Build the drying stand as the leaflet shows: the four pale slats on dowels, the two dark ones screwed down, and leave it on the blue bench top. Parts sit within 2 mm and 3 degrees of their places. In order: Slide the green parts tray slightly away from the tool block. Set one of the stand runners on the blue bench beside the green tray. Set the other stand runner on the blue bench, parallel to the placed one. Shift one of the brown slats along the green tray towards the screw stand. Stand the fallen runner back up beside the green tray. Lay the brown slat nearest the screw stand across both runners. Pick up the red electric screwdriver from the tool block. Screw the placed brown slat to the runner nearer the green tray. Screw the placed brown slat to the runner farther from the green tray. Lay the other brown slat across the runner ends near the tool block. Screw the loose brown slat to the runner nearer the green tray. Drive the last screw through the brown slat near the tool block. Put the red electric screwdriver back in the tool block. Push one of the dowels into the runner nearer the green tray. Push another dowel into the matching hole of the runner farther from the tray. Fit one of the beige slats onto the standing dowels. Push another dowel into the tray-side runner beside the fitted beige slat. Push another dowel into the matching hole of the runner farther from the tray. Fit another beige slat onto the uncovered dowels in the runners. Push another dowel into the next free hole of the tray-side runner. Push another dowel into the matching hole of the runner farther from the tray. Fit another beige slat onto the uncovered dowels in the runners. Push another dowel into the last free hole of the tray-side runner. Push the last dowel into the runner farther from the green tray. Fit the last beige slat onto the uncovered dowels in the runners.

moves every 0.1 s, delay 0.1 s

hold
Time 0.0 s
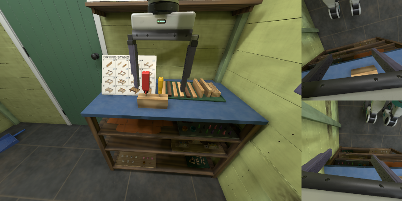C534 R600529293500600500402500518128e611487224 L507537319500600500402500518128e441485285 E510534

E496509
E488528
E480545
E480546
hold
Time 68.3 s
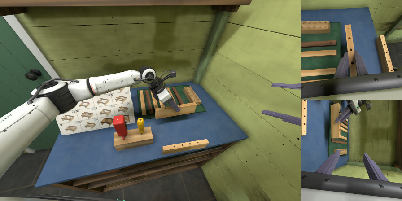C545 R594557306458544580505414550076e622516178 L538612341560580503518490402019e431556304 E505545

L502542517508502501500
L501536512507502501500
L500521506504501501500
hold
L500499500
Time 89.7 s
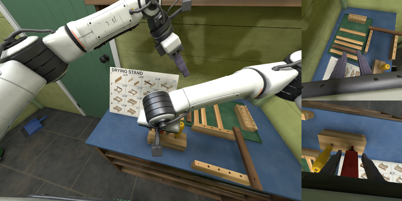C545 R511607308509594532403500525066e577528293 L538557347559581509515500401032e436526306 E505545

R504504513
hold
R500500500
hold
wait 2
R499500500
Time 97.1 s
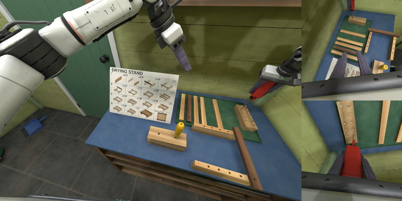C545 R653597358519594528417500555042e619534267 L538551347559581509515500401032e437523305 E505545

R498501498
R500503498
R500503499
R500503499
R500504499
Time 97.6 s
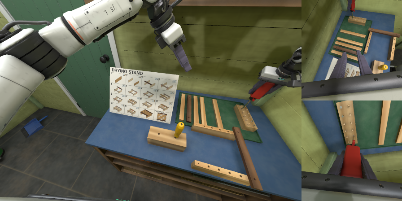C545 R653598357519594528417500555042e620535266 L538551347559581509515500401032e437523305 E505545

R500506499 L500500500
hold
R501506499499500501500
hold
R500506499
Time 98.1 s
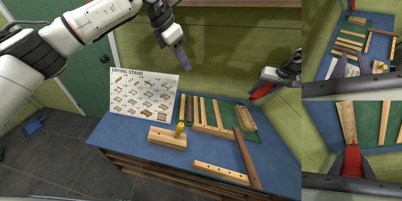C545 R653598358519594529417500555042e621535266 L538551347559580509515500401032e438523305 E505545

hold
hold
R500501500 L510515495500499500468
R500497501 L519531489
R500491501 L525540486500499499500
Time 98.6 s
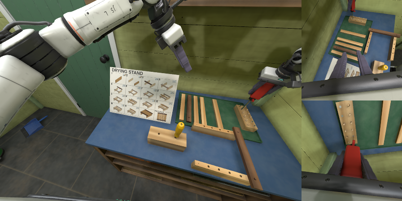C545 R653598357518594528417500555042e620535266 L539553346559581509516500401032e438524305 E505545

R499484500 L525541485500498499500
R499480500 L525542483
R500481500 L526543483500498499500
R500482500 L526543484
R499482498 L525542485501498499500
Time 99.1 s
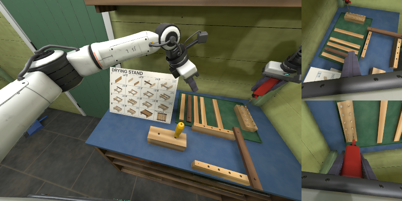C545 R652591358518594528417500555042e619532267 L553576338559580511519500402000e443534306 E505545

R493482491 L525542484
R485483482 L526543484500498500500
R476485472 L526542484500498500500
R469488463 L525542484500498499500
R466490459 L524543485
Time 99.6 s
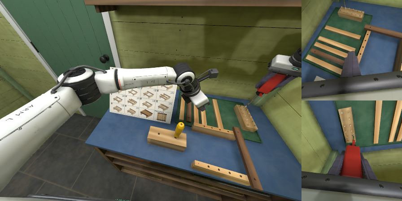C545 R644582348519594528417500555042e628529252 L569602328559580513522500403000e456547304 E505545

R465491459 L522542486501499499500
R465492459 L516537491501498499500
R465492459 L508530495
R465492459 L502519498
R466494461 L500510500
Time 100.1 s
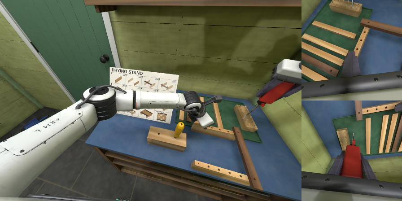C545 R627578328519594529417500555042e634530238 L577621323560579515525500403000e464556300 E505545

R473503469 L499506501
R482511479 L498506500
R491510489 L497508500
R497504497 L497510500
L497511500
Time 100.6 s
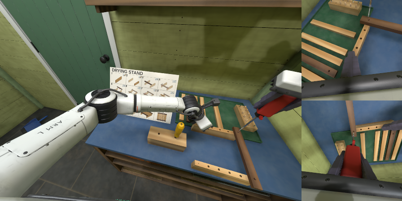C545 R615580314518594528417500555042e636533230 L578623323561578516525500403000e463558300 E505545

R500500501
hold
hold
hold
hold
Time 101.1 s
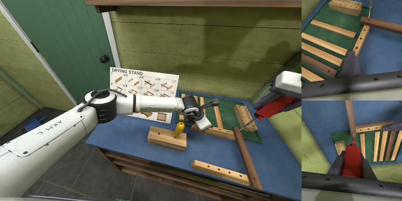C545 R615580314518594528417500555042e636533230 L578623323562577516525500403000e463558300 E505545

R501500501
R501500502
hold
hold
hold
R502502500
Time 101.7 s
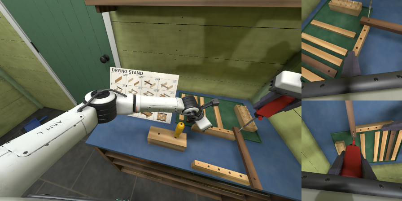C545 R615580314518594528417500555042e636533230 L578623323562577516525500403000e463558300 E505545

R502504500
R502505500
R501505500
R500505500
R500505501
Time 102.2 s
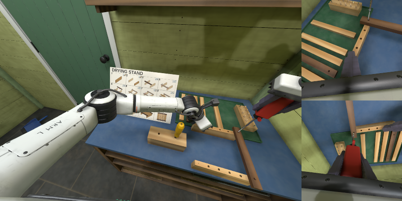C545 R616583314518594528417500555042e636533229 L578623323562577516525500403000e463558300 E505545

R501503501
hold
hold
hold
R500502501
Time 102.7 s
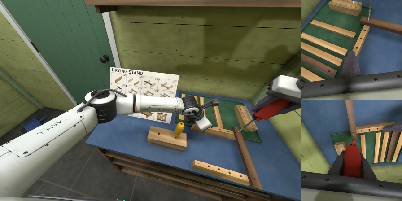C545 R616584314518594528417500555042e636534229 L578623323562577516525500403000e463558300 E505545

R500505501
R500506500
R500506500
R501505500
R501504500
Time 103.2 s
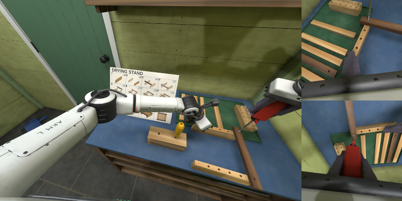C545 R616587314518594528417500555042e636534229 L578623323562577516525500403000e463558300 E505545

hold
hold
R501504500
R501505500
R502507499
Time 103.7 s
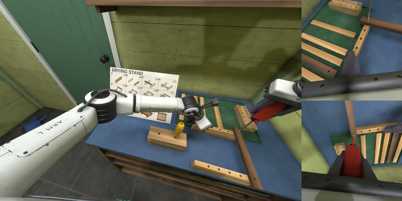C545 R616587314518594528417499555042e637534228 L578623323562577516525500403000e464558300 E505545

R502509499
R502511499
R502512499
R502513498
R502514499
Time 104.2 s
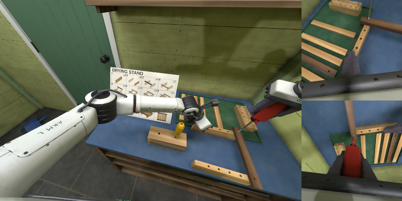C545 R616587314518594529416499555042e637535228 L578624323562577516525500403000e464558301 E505545

hold
hold
hold
R503513499
hold
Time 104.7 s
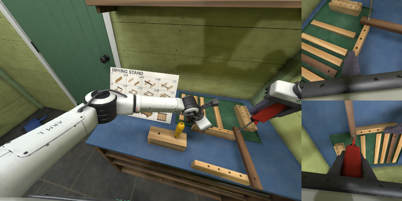C545 R616587314518594529416499555042e637535227 L578623323562577516525500403000e464558301 E505545

R503515500497501499500
R503517501496501500500
R504519500496501500500
R504521499
R504522498497501500500
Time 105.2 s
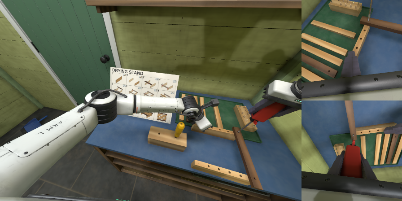C545 R616588314517595528416500555042e637535229 L578624324562577516525500403000e464558301 E505545

hold
R504522498
R504523498
hold
R504523497
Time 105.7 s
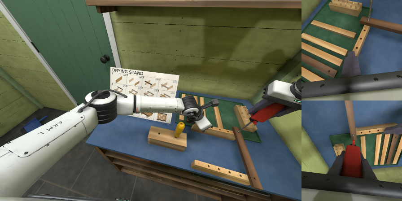C545 R616589315517595527416499555042e637535229 L578624324562577516525500403000e464559301 E505545

hold
hold
R504523498
hold
hold
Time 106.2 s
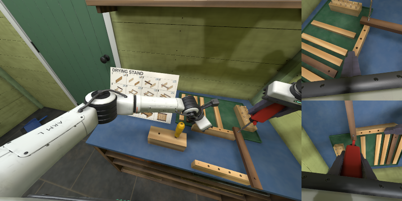C545 R616589315517595528416499554042e637535229 L578624324562577516525500403000e464558301 E505545

R504523498
hold
hold
R504523497
hold
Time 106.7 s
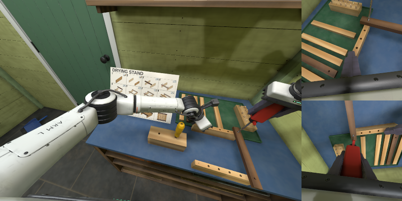C545 R616589315517595528416499554042e637535229 L578623324562577516525500403000e464558301 E505545

hold
R504523498
hold
R504523498
hold
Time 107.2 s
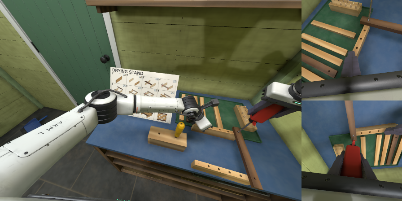C545 R616590315517595528416499554042e637535229 L578623324562577516525500403000e464558301 E505545

R504523497
hold
hold
R504523498
hold
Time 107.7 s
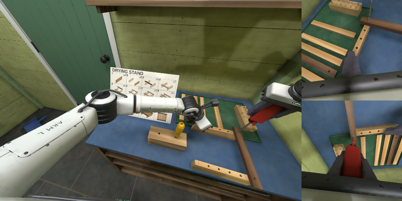C545 R616590314517594528416499554042e637535229 L578623324562577516525500403000e464558301 E505545

hold
hold
hold
R504522497
R504522497
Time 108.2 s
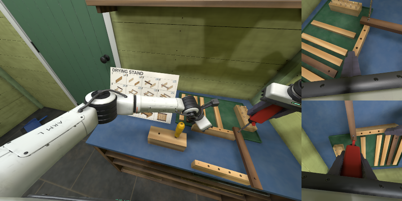C545 R616591314517595528416499554042e637535229 L578623324562577516525500403000e464558301 E505545

hold
R504522498
R504522498
R504523497
hold
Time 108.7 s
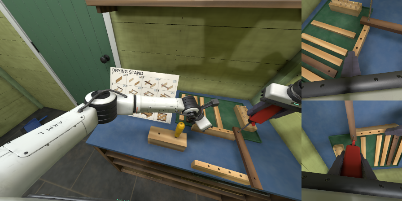C545 R616591314517595528416499554042e637535229 L578624324562577516525500403000e464558301 E505545

hold
hold
hold
R504522498
R504522497
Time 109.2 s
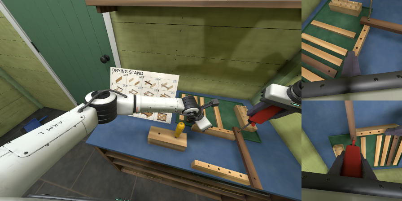C545 R616591314517595528416499554042e637535229 L578623324562577516525500403000e464558301 E505545

R504523497
hold
hold
hold
hold
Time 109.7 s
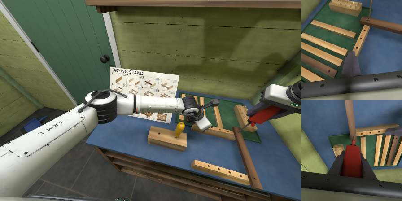C545 R616592314517594528416499554042e637535228 L578623324562577516525500403000e464558301 E505545

R504522497
R504522497
R504523497
hold
hold
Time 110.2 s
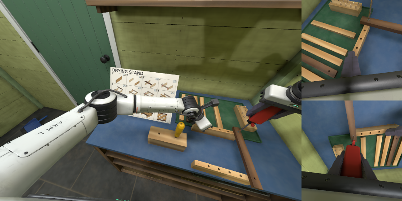C545 R616592314517594528416499554042e637535228 L578624324562577516525500403000e464558301 E505545

hold
hold
R504522497
R504523497
hold
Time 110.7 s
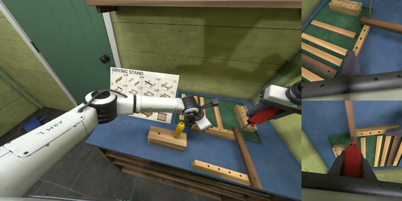C545 R616592314517594528415499553042e637536228 L578624324562577516525500403000e464558301 E505545

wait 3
R503515498498504499500
R503507500499504499500
R503502501500503500500
R502498501
R501494501
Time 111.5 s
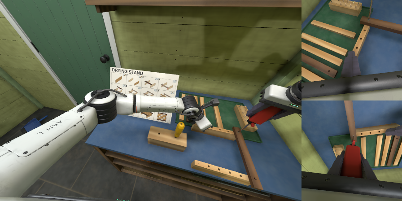C545 R616592314517594528416499554042e637535228 L578623323562577516525500403000e463558300 E505545

R501490502
R501492502
R500497501
hold
hold
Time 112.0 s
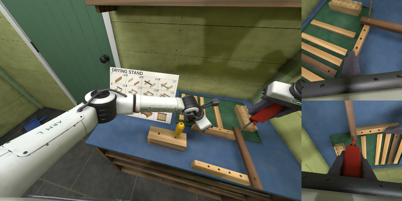C545 R616589314518594528417500555042e636535228 L578623323561577516525500403000e463558300 E505545

hold
hold
hold
R500502501
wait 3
R501500500 L498505500
L499498500
